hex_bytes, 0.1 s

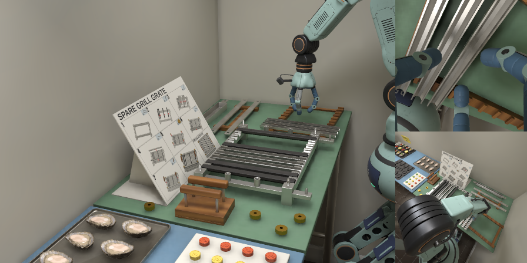R 378 572 1596, -3 100 -6, 46 7 88, 46, tips 0 -31 147, 27 16 146, -26 16 146. Base. Camera 664, -2 38 93, 100 4 0

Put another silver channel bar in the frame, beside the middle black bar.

7F784B84A800800800AE0800800800800800800800800800800800800
